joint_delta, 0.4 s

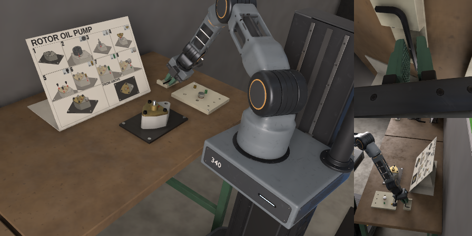R joints 113 60 82 55 20 8, -127 -576 26, 9 -50 -86, -14 85 -51, 13. Torso joints 591. Base. Camera 832 405 737, -61 -58 -55, -74 66 11

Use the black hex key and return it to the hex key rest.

R499504495501499500487 B500500500
